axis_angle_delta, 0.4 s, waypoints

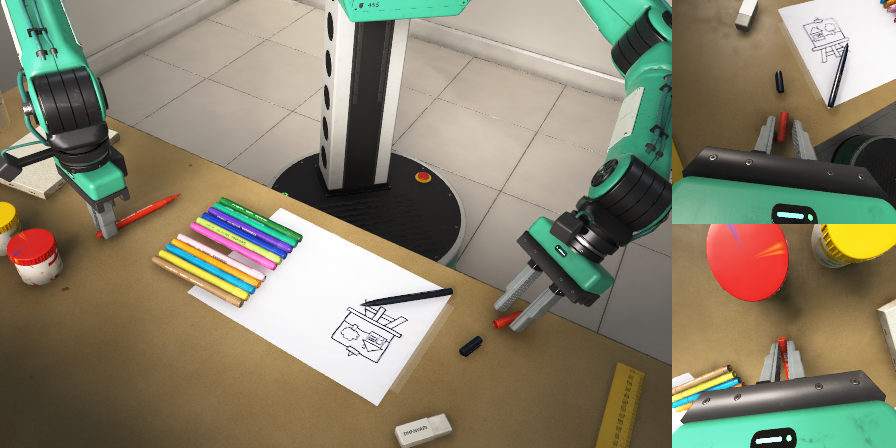R 494 -580 768, 1 1 -100, -86 -50 -1, 11. L 766 -65 769, 10 -56 -82, -98 -17 0, 25. Camera 1176 -443 1385, -69 21 -69, 25 97 5

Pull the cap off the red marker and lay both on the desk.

right position: 0.0 0.0 0.0; rotation: -0.31 -0.43 -0.85 0.5; gripper: 2.5
left position: 0.0 0.0 0.0; rotation: -0.17 -0.50 -0.85 0.2
